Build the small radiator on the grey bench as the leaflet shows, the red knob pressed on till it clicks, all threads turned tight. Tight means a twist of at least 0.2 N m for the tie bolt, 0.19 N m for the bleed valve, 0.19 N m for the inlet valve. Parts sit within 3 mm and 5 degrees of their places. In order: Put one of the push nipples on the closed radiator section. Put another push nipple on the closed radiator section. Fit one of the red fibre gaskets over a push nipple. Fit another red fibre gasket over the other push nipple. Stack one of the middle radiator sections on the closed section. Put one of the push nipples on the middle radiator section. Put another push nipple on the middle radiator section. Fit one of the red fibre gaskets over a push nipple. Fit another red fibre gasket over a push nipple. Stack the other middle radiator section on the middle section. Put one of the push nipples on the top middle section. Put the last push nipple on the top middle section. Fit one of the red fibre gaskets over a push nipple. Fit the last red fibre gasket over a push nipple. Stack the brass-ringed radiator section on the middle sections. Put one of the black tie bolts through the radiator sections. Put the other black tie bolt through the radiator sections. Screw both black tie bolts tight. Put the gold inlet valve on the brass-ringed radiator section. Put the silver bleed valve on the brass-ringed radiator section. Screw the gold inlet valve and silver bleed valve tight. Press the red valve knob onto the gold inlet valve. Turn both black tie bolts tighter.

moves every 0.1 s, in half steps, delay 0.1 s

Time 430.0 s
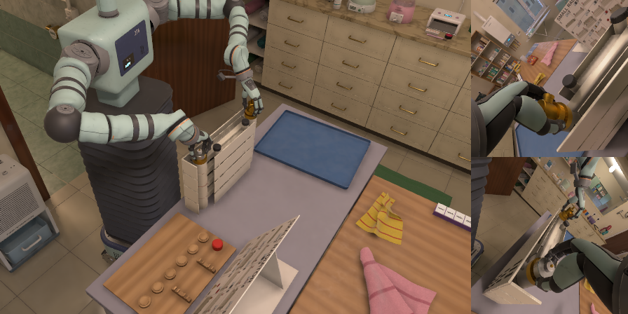C544 R479720476498600498573502568035t512517604i520565605m505564605e402654430 L522720537500600501435499576034t514484605i520437606m505437605e502663627

R498498506501588498500 L502498505498590499500
R499498504501596498500 L505498504498596499500
R499496504501606498500e531534503 L505498504500604500500
R501496503499610497500 L503498503497608501500
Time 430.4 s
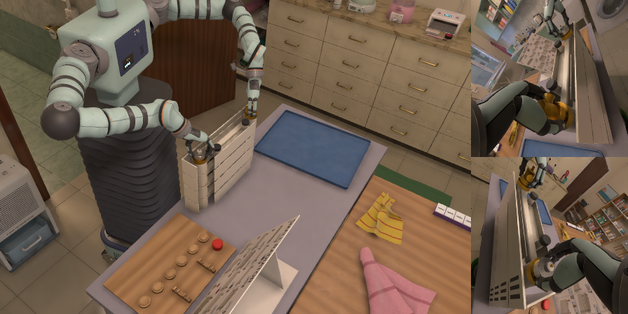C544 R478720476498600500600502503035t512518604i520565605m505564605e401652429 L522720537501600502502498600035t515484605i520438605m505437605e502665629

R501496503499610497500e581512523 L504498501497610501500
R501496503499608497500 L502496501497610501500t496493499
R501496503496600499500 L502496501497602501500
R501496503496562499500 L502496501498564499500
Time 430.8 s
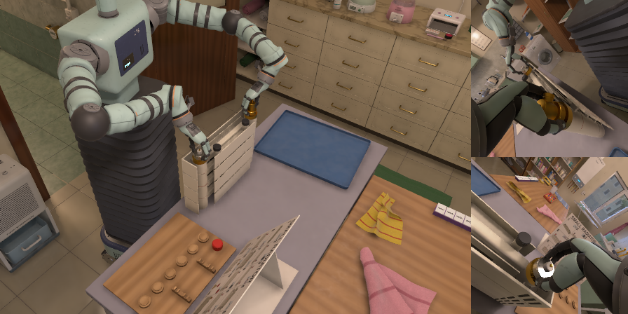C544 R478720476499600501570501428035t512517604i520564605m505564605e416656434 L522720538500600500575500566035t514484604i520437605m505437605e503672614

R499496502496522499500 L500496500
hold
hold
R500496500500500500500
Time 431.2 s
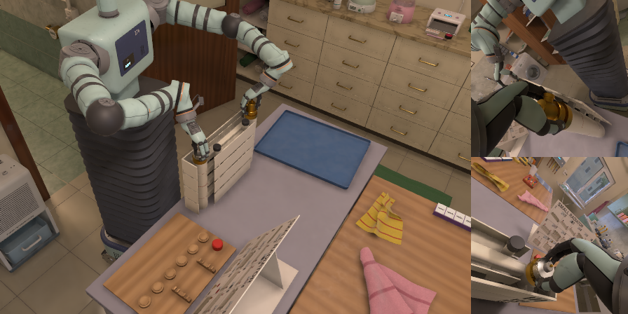C544 R478720476500600500555500417035t512517604i520564605m505564605e424655438 L522720538500600500586500552035t514484605i520437605m505437605e502671606

Rt501504500i500497500m500497500 L501496498500502500500t497495499i500503499m500504499
R500496500500504500500t500502500i500499500m500499500 L500496500500506500500t499498500i500501500m500501500
R499496502500508500500t500499500i500501500m500501500 L500498500500508500500t500501500i500499500m500499500
R499496502500502500500i500502500m500502500 L500498500500502500500i500499500m500499500e496510492
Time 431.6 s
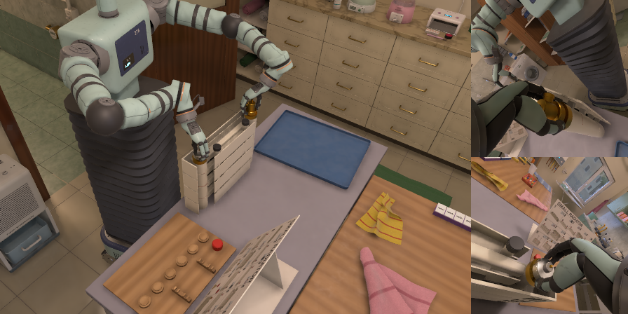C544 R479720476500600500554500416036t511516605i520564605m505563605e424655438 L522720538500600500587499549036t514485605i521437605m505436606e502671605

R499496502500488500500t501499500i500503500m500503500 L500498500500488500500t500502500i500498500m500498500e497514509
R499498502500450500500t501498500i500503500m500503500 L499498502498448499500t500503500i500498500m500498500
R497498501500412500500t501497500i500504500m500504500 L499496504498410499500t500506500i500494500m500495500
R495496502500394500500t500497500i500501500m500502500 L497494503498396499500t499505500i499495500
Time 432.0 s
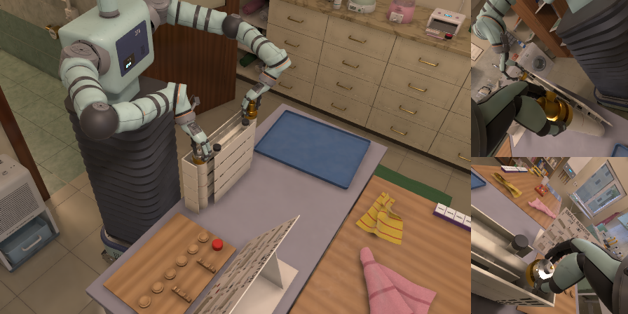C544 R479720476499600500574501432041t512513605i520567605m505567605e420656436 L523721537501600501571499571041t514487605i521434605m505434606e502674610

R495496502501392498500 L495496502498392499500
R496498501501392498500t500497500i499500500e430480481 L497498503498394499500i499499500e497492544
R498498499502394501500i500501500m500501500 L497498501497396501500e497460544
R501496498502400501500t501499500 L500496500496402501500
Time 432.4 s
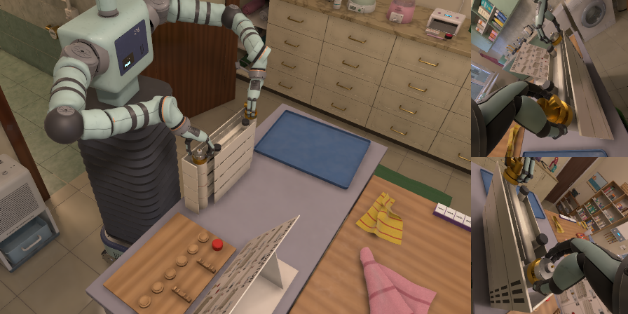C544 R478720477498600499600502508045t512510605i519568605m505568605e402656429 L523720538501600502497498600049t513491605i520430605m505430606e501672628

R503498499503408499500 L499500502497408501500
R503494499503406499500e512520502 L500496500498406499500
R502496501502398501500 L498496499498398499500
R497496503503392499500 L497496501500392500500
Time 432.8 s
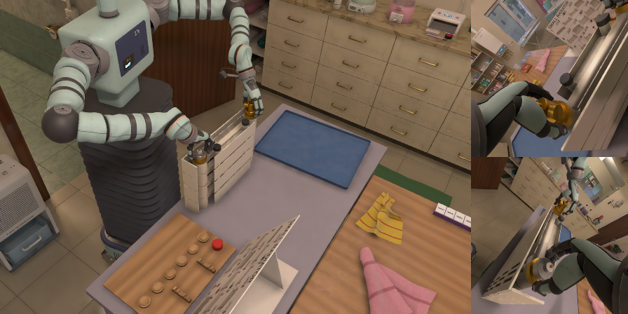C544 R479720476499600499568502573047t513510605i520569605m505569605e400655429 L523721538500600500430499572049t513491605i520430605m505430606e502665629

R497496503503392499500 L499494502500390500500
R499496504502392501500 L499496502501390498500
R499496504500392500500 L497498501503392499500e500464396
R499498504500414500500t500506500i500494500m501495500 L499496502503414499500t500495500i500506500m500506500
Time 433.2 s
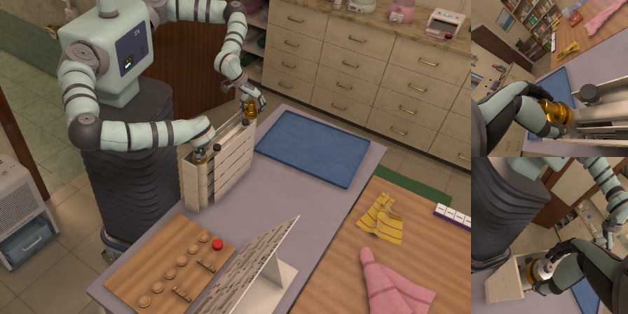C544 R479720476500600500492500600047t513510605i520569605m505569605e413663433 L522720537500600499400500497049t513491605i520430605m505430606e504662614

R499496504497454501500t500511500i500489500m501489500 L499494504503454499500t500489500i500511500m500512500
Rt500504500i500498500m500499500 Lt500488500i500512500
R496496505498502499500t500506499i500498500m500499500 L497496503500502500500t500497499i500501500m500501499
R497496503498530499500m500500499 L497498503500530500500t500495499i500498500m500499499
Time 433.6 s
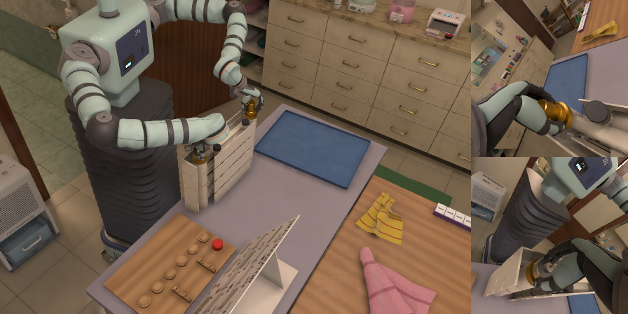C544 R479720476500600500462500593037t513515605i520564605m505564605e422664437 L523720537500600500406500467035t513486605i520439605m505438606e503657602

R497498503498572499500t501507499i500496500m500496499 L497498503500572500500
R497498503500600500500 L499498504500600500500t499492499i500503499m500505499e503534592
R497496503500608500500t502506499 L498496506500608500500
R499496504498610499500i499496499e435466481 L500496506500608500500
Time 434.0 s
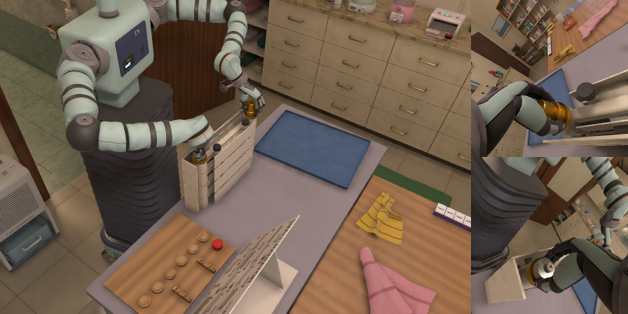C544 R479720476499600499519501598035t511516604i520564606m506564605e411663432 L522720537500600501403500524035t514485604i520438605m505437605e504662614

R499498502498610499500 L502498507497610501500i500503500
R497498501501604498500 L502498505497606501500t498494499
R497498503501596496500 L502498505498598499500
R499498504501592498500 L502498505498592499500
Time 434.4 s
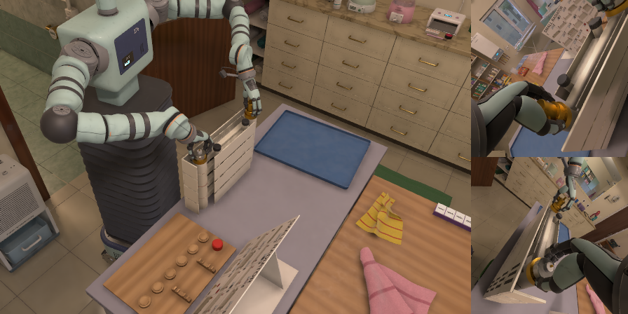C544 R478720476499600499584502554035t512517604i520564605m505564605e400655429 L522720537500600501451499587035t514484604i520437605m505437605e502664629

R499498504500598500500 L505498504499596502500e502528490
R501496504501604498500e538514505 L506496502499602502500
R501496503499606497500 L503496503497606501500
R501496503499608497500 L503496503497608501500
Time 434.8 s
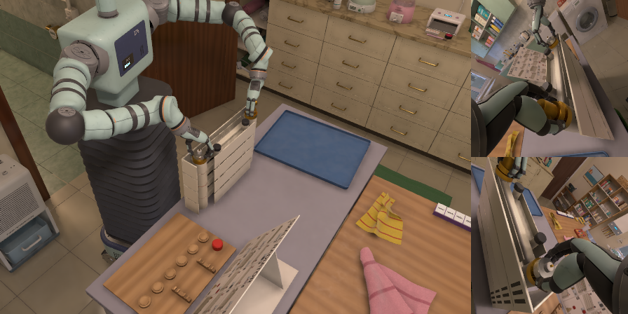C544 R478720476498600501598502481035t512517604i520564605m505564605e403656430 L522720538501600501523499597035t515484604i520437605m505437606e502669627

R501496503498610499500 L502496501499608502500
R501496503496602499500t501504500i500497500 L500496500500602500500t497496500i499503500m500505499
R501496503496566499500t501502500i500499500m500499500 L500496500500568500500t499499500i500501500m500502500
R499494502498528499500t501500500i500501500m500501500 L500496500500528500500t500501500i500499500m500499500
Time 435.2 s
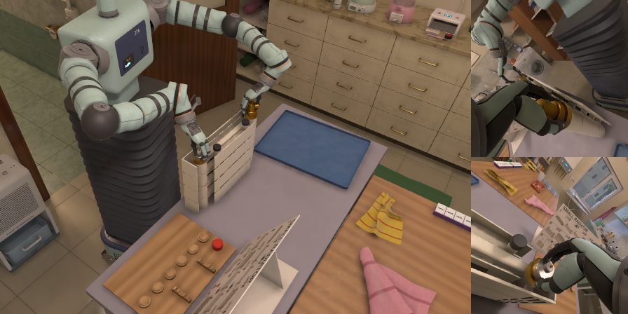C544 R479720476500600501558501419035t511516604i520563605m505564605e421657436 L523721538500600500584500554035t514484605i520437606m506436606e502673609

R497496501498506499500t501499500i500502500m500502500 L497496501500504500500t500501500i500499500m500499500
R497496501498488499500t501499500i500503500m500503500 L497496501500488500500t500502500i500498500m500498500
R499498502499448502500t500498500i500504500m500503500 L498496499502450501500t500503500i500498500m500498500
R499498502500410500500t500497500m500503500e420516463 L497498501502410501500t499506500i500495500m500495500e503498586
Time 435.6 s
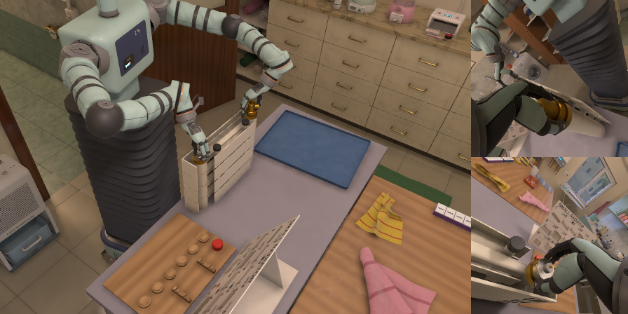C544 R479720477500600500561500421039t512514604i520566605m506566605e423656437 L523720537500600500582500557039t515485605i521435606m506434606e502672606

R496496501501396498500t500497500 L497496503501394498500
R494496500500392500500 L497496503498392499500t498504500
R496496501500392500500t500498500i500501500 L497496503498394499500m500499500
R497498501502394501500m500501500 L497498501498396499500m500500499
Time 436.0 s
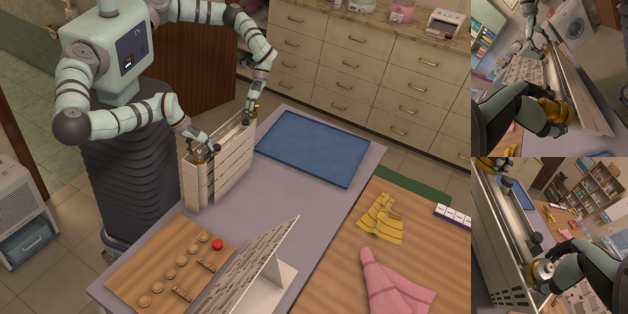C544 R478720477498600499599502487045t512511604i520568605m506568605e405658430 L523721538501600502517498599048t514491605i521430606m506430606e502670625

R500498500503400499500 L498498499498402499500
R503496499503408499500t501499500 L498498499497408501500
R503496497503406499500e513518500 L499496502498406499500
R502496501503398499500 L499494502498398499500i499500500
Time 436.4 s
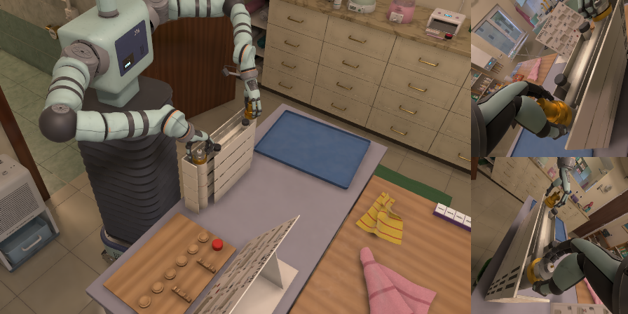C544 R479720476498600499581502558046t512510604i520569605m506569605e399654429 L522721538500600501446499584049t513491605i521430606m506430605e502661630

R499496504503392499500 L500496500498392499500
R499496504503392499500 L500496500501392498500
R499496504500392500500 L499496502501392498500
R499496504500390500500 L499496502501390498500
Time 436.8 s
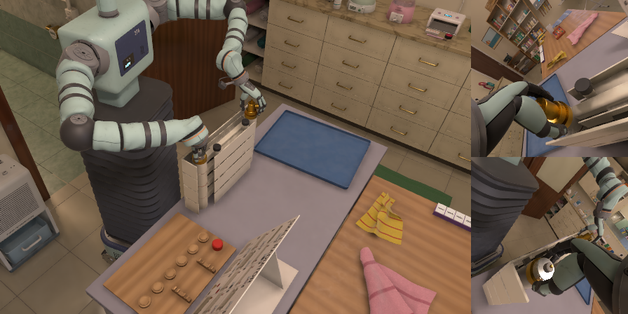C544 R479720476500600500513500599047t513510604i520569605m506569605e408663431 L523720537499600500402500518049t513491605i520430606m506430605e503660618

R499496504500414500500t500506500i500494500m500495500 L499496502503412499500t500495500i500505500m500505500
R497496503497456501500t500511500i500489500m500489500 L497496503502454501500t500489500i500511500m500511500
R496496505497486501500t500504500i500498500m500499500 Lt500488500i500511500m500512500
R496496505498502499500t500505500i499499500m500499500 L496496505500502500500t500497500i500500499m500501500
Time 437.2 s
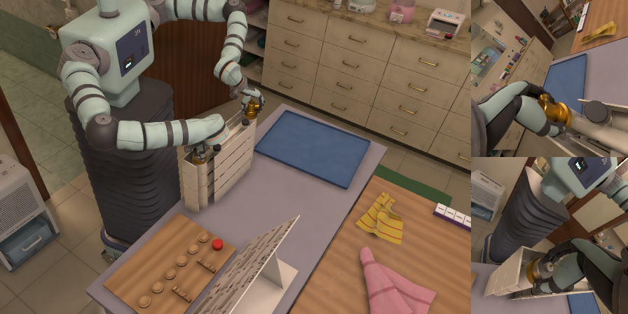C544 R479720476500600501462499593036t513515605i520564605m506564605e421665436 L523720537500600500406500467038t513486605i520437606m506437605e503655602

R497498503498530499500t500504499 L497498503500532500500t500495499i500499499m500498499
R497498503497572501500t500507499i500496499m500496499e449490475 L497498503500572500500
R497496503500600500500 L499496504500598500500t499492499i500504500m500504499e504528589
R497496503501608498500t502506499 L500496506500608500500
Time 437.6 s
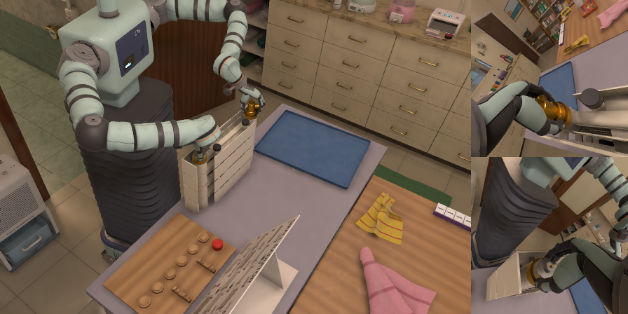C544 R479720476499600499498501600035t512516604i520564605m506564605e416664434 L522721537499600500400499503036t514485605i520436605m506436605e503658609

R499496502498610499500t502506499 L500496506498610499500t498493499i500504500
R499498502498610499500i499496500 L500498506498610499500
R499496502501604498500 L502498505500606500500t497494499
R499496504501596498500 L502498505498598499500
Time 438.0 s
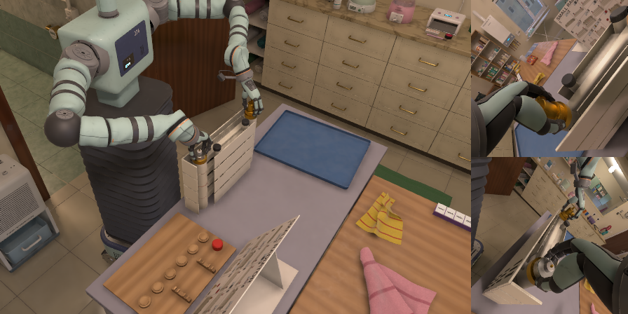C544 R479720476499600498573502568034t512517604i521564605m506564605e401658429 L522721537500600501435499576035t515484605i520437605m506436605e502662627

R499498504501594498500 L502498505498592499500
R499496504501596498500 L505498504500594500500
R501496503499602497500 L505498504499602502500
R501496503499606497500 L501496503497606503500
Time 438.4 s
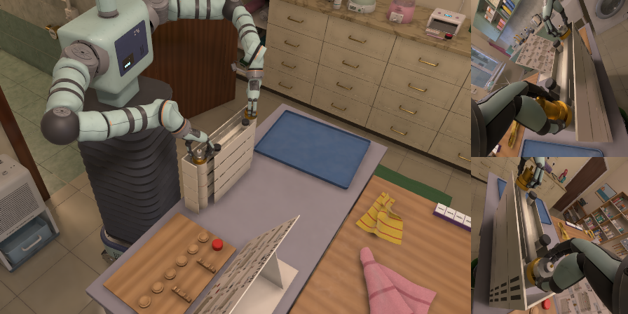C544 R478720476498600500600502501034t512517604i520564605m506564605e400656429 L522721538501600502503498600035t514484605i520437605m506437605e502665629

R501496503498608499500 L499496502497608501500
R501496503498608499500e596500535 L500498500497608501500
R499496502496600499500 L500496500499600502500
R499494502496562501500 L497496501500562500500
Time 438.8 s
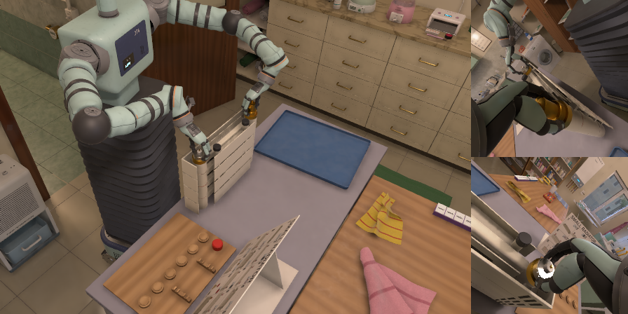C544 R479720476500600501569501428035t512516604i520563605m506563605e416659434 L523721538500600500575500566035t513484605i520436605m505437605e503672614

L497496501501522498500
hold
Rt503508500i499498500
hold
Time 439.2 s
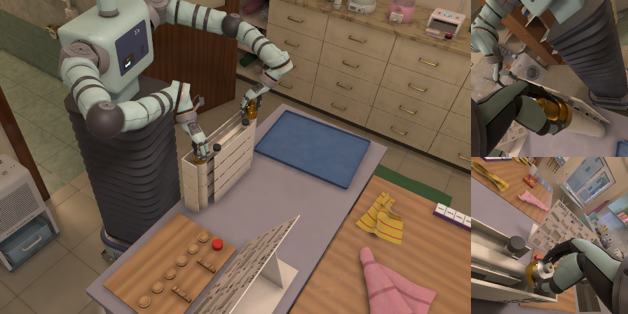C544 R479720476500600500555500417035t511515604i520562605m506563605e424657438 L523721537501600500586500551035t513484605i520437605m505437605e502671606

hold
hold
hold
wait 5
R499498502501504498500t502504499i500498499m500499500 L497496503500502500500t499497500i499503500m500502500
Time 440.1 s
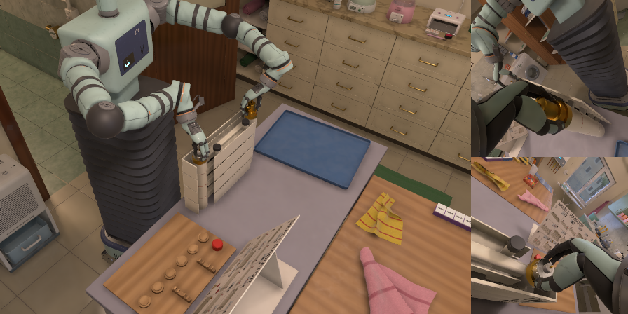C544 R479720476499600500556500417035t512516605i520563606m506563605e424657438 L523721537501600500586499551035t513484605i520437605m505437605e502671605

R497498501501508498500t500501500i500499500m500499500 L497498503500504500500t500499500i500501500m500501500
R497498501500502500500t500499500i500501500m500501500 L499498504500500500500t500501500i500499500m500499500e499510497
R499498504499488502500t500499500i500502500m500502500 L499496504500494500500t500501500i500498500m500498500e499514504
R499498504500450500500t500498500i500503500m500503500 L497496503500482500500t500502500i500497500m500497500
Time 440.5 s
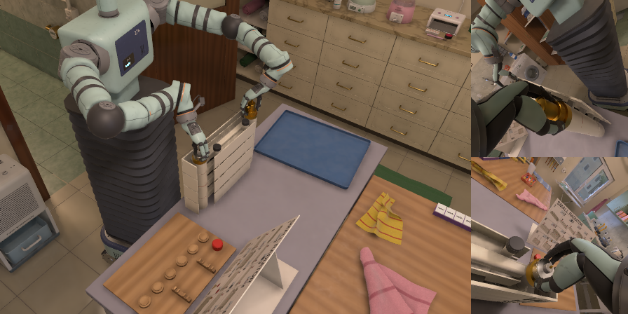C544 R479720476500600500555500416037t512514605i520564606m506564605e424657438 L523721538501600500586499551037t513485605i520436606m505436605e502672605

R497496501500414500500t500497500i500503500m500503500 L497498501499472502500t500503500i500497500m500497500
R496496501500398500500t500494500i500505500m500505500e409502463 L497496501500468500500t500506500i500494500m500495500
R496498501501394498500t501496500m500503500 L497496501500468500500m500497500
R497496501501394498500i500502500 L497498501498468499500i499497500
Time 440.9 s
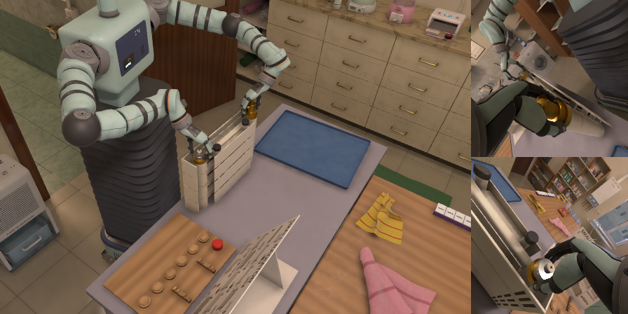C544 R479720477499600500594501466045t512510605i520568606m506568605e410659431 L522720538500600501574499568045t513489605i521431606m505431605e502673611

R497496501502394501500 L499498502498468499500i499500500
R500496500502400501500 L499498504499470502500
R502496501503406499500 L499498504499472502500i500501500
R502496501503406499500 L499498504500472500500
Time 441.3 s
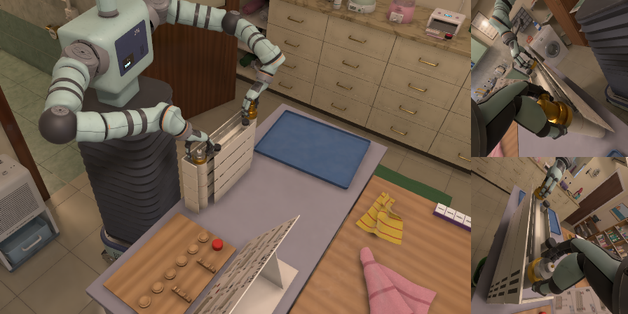C544 R478721476498600499591502542047t513509605i520569605m506569605e399655429 L522721538500600500555500583049t513491605i520430606m505431605e502674618

R502494501503404499500 L499498502500470500500
R499496502501400498500 L499498502498470499500
R499496504502396501500 L497496501498468499500
R498496506502394501500 L497496503500468500500
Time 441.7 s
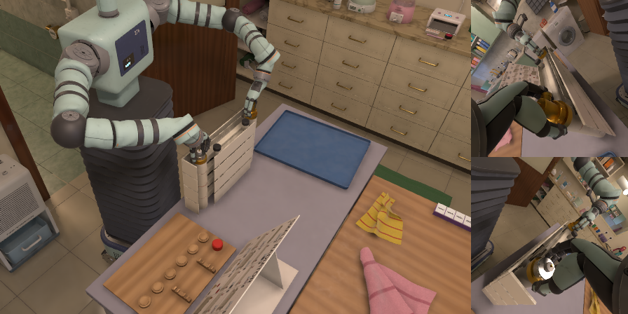C544 R479721476500600499537501593047t513509605i520569605m506569605e404659430 L522721537500600500534500594049t513491605i520430606m505431605e502673623

R498496506500396500500 L499498504500468500500m500501500
R499496504500420500500t500505500i500494500m500494501 L499498504500474500500t500495500i500505500m500506500
R499496504500460500500t500511500i500489500m500489501 L499496504500484500500t500489500i500511500m500512500
Rt500508500i500492500m500492500 Li500511500
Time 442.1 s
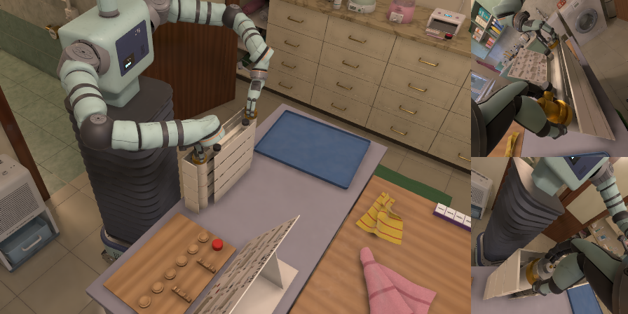C544 R479720477500600501472499596043t513511605i520566606m506566606e419665435 L523721538500600500513500599044t513489605i520432606m505434605e501672628

R496498501497504501500t500505499i500498499m500498499 L496496501500504500500t500497500i500501500m500501500
R496498501497534501500t501507498i500499499m500500498e478492490 L495498502500516500500t500499499i500501499m500501499
R496498501498574499500 L497498503498526499500t501496499i500501499
R497498501498598499500t502508499i499496500m500496499 L497496503498532499500m500502499
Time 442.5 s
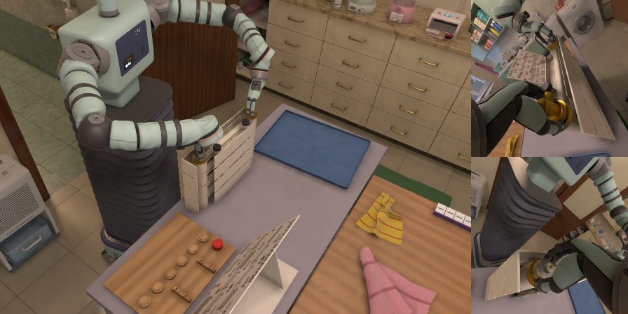C544 R479720476499600500489500599035t512515604i520563605m506563605e418664435 L523721537500600500520500598037t513485605i520435605m505437606e501672627

R497496501500604500500e434470476 L495496502500534500500t500493499i500506500m500505499
R497496501501604498500 L497496503500532500500t500494499m500506499e506504472
R497498501499604497500t502506499i499495499 L499496504500532500500
R497496503499598497500 L499496504500530500500
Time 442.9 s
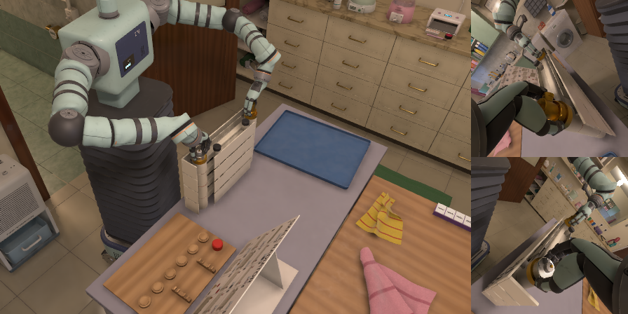C544 R479721476499600499563502578034t512516604i520564606m506563605e403658430 L522721537500600500543500590035t512484604i520436606m505438605e502674623

R496496505501592498500 L499498504500528500500i499505499
R496496505501590498500 L499496504501528498500m500504499
R499496504501596498500 L499496504500530500500
R499496504501604498500 L498496506500532500500
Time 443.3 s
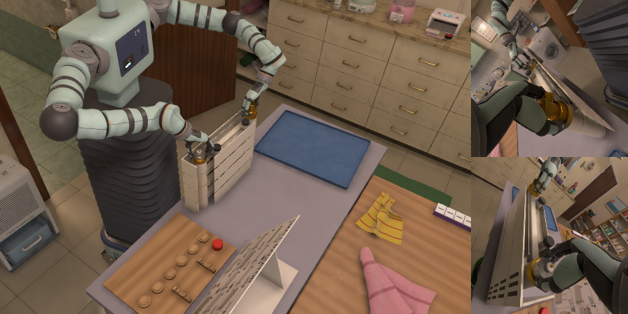C544 R478721476498600499598502518034t513516604i520564605m506563605e400653429 L522721537500600500562500578035t513485604i520437605m505438605e502674617

R499496504499606497500 L498496506500532500500i500504499
R501496504499606497500 L501498504500532500500t500496499i500503499m500503499
R501496504498606499500 L501496504500532500500i500503500
R501494504496596499500 L498496506501528498500t500495499
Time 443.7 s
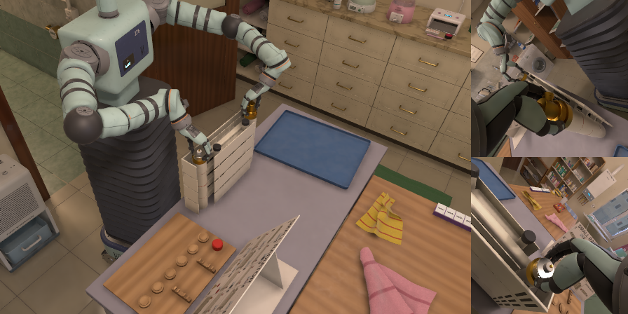C544 R478721476499600501581501441034t513515604i520563605m506562605e412657432 L522721537500600500580500560035t513485604i520436605m505438605e502674610

R501494504496556499500 L498498506501516498500i500504500
L499496504500506500500t499494499m500504499
R499494504498504499500 L499496504i499505499
Rt505508500i500497500 Lt498494499
